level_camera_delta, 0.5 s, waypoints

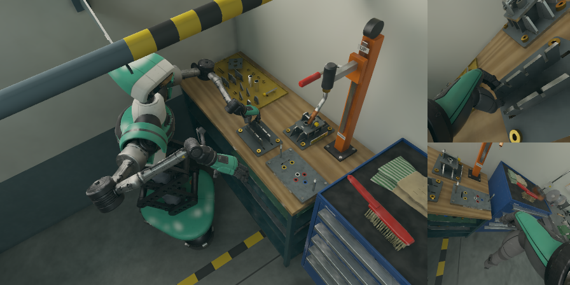R -77 939 631, 0 100 0, 100 0 -1, 96, tips 15 -12 123, 21 106 124, 4 106 125, -13 107 122, -28 104 102. L 43 1187 1124, 0 100 9, -88 4 -47, 12, tips 14 -33 124, 23 -61 125, 6 -61 125, -10 -42 58, -22 -41 52. Base. Camera 1217, -11 76 64, 99 15 0

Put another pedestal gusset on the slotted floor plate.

R500500500 L497457514500521500504t501502500i501499500m500498500r500501508l501501506 B500500500
